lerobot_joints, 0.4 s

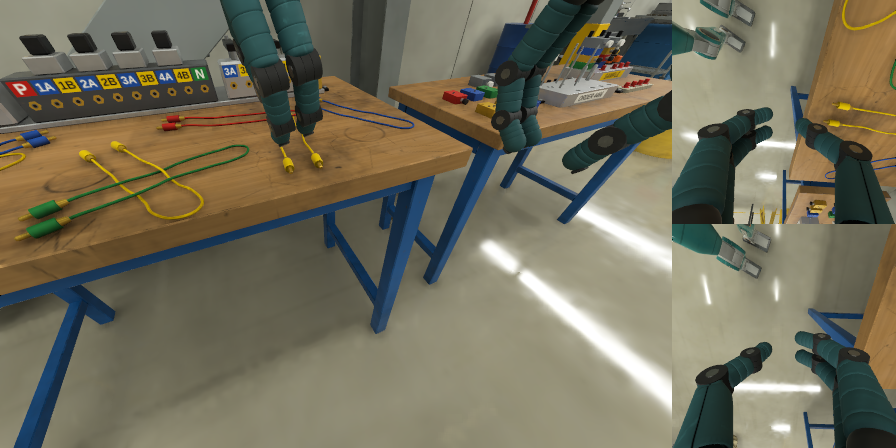R joints 93 66 -80 121 95 -80 45, 377 -173 123, -1 0 -100, 87 49 -1, 25, tips 0 -22 146, 12 20 147, -12 20 147. L joints 97 50 -81 112 92 -73 -69, 410 47 132, 8 -14 -99, 88 48 0, 25, tips 0 22 145, 12 -20 147, -12 -20 147. Torso joints 484. Base. Head 0 43. Camera 191 0 205, 73 0 -68, 0 -100 0
{"right_j1.pos": 92.5, "right_j2.pos": 66.3, "right_j3.pos": -80.5, "right_j4.pos": 120.9, "right_j5.pos": 95.5, "right_j6.pos": -80.4, "right_j7.pos": 44.5, "right_grip.pos": 20, "right_thumb_x.pos": 0.0, "right_thumb_y.pos": -22.0, "right_thumb_z.pos": 145.5, "right_index_x.pos": 11.5, "right_index_y.pos": 20.1, "right_index_z.pos": 146.8, "right_middle_x.pos": -11.5, "right_middle_y.pos": 20.1, "right_middle_z.pos": 146.8, "left_j1.pos": 97.5, "left_j2.pos": 50.3, "left_j3.pos": -80.8, "left_j4.pos": 112.5, "left_j5.pos": 92.1, "left_j6.pos": -72.7, "left_j7.pos": -68.7, "left_grip.pos": 20, "left_thumb_x.pos": 0.0, "left_thumb_y.pos": 21.5, "left_thumb_z.pos": 145.4, "left_index_x.pos": 11.5, "left_index_y.pos": -20.3, "left_index_z.pos": 146.7, "left_middle_x.pos": -11.5, "left_middle_y.pos": -20.3, "left_middle_z.pos": 146.7, "t1.pos": 483.7, "forward.pos": 0.0, "left.pos": 0.0, "turn_left.pos": 0.0, "pan.pos": 0.0, "tilt.pos": 43.0}

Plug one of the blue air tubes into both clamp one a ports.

{"right_j1.pos": 92.6, "right_j2.pos": 66.4, "right_j3.pos": -80.4, "right_j4.pos": 121.0, "right_j5.pos": 95.5, "right_j6.pos": -80.4, "right_j7.pos": 44.5, "right_grip.pos": 20, "right_thumb_x.pos": 0.0, "right_thumb_y.pos": -21.9, "right_thumb_z.pos": 145.6, "right_index_x.pos": 11.5, "right_index_y.pos": 20.4, "right_index_z.pos": 146.9, "right_middle_x.pos": -11.5, "right_middle_y.pos": 20.4, "right_middle_z.pos": 146.9, "left_j1.pos": 99.2, "left_j2.pos": 47.6, "left_j3.pos": -82.9, "left_j4.pos": 112.7, "left_j5.pos": 95.4, "left_j6.pos": -78.9, "left_j7.pos": -69.2, "left_grip.pos": 20, "left_thumb_x.pos": 0.0, "left_thumb_y.pos": 22.0, "left_thumb_z.pos": 145.5, "left_index_x.pos": 11.5, "left_index_y.pos": -20.6, "left_index_z.pos": 146.8, "left_middle_x.pos": -11.5, "left_middle_y.pos": -20.6, "left_middle_z.pos": 146.8, "t1.pos": 483.3, "forward.pos": 0.0, "left.pos": 0.0, "turn_left.pos": 0.0, "pan.pos": 0.1, "tilt.pos": 42.9}
